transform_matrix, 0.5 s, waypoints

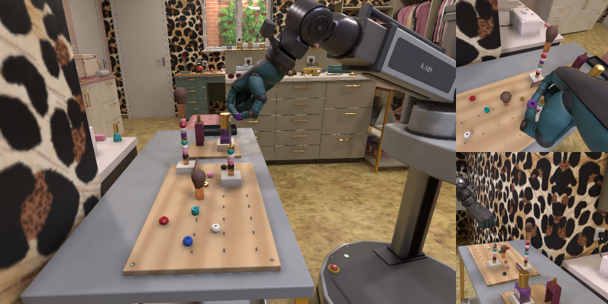R 665 65 178, 30 30 -90, 47 -87 -13, 0, tips 18 35 104, 19 60 104, 7 33 71, -8 29 64, -17 31 57. Base. Camera 808 599 316, -20 -91 -35, -98 22 -2
matrix: 0.827 0.474 0.303 0.665 0.389 -0.871 0.300 0.065 0.406 -0.131 -0.904 0.178; gripper: 0.000; thumb: 0.018 0.035 0.104; index: 0.019 0.060 0.104; middle: 0.007 0.033 0.071; ring: -0.008 0.029 0.064; little: -0.017 0.031 0.057
base: 0.000 0.000 0.000

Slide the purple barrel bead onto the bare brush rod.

matrix: 0.885 0.307 0.351 0.659 0.234 -0.944 0.234 -0.003 0.403 -0.125 -0.907 0.179; thumb: 0.018 0.038 0.102; index: 0.020 0.055 0.101; ring: -0.008 0.029 0.063; little: -0.016 0.031 0.058
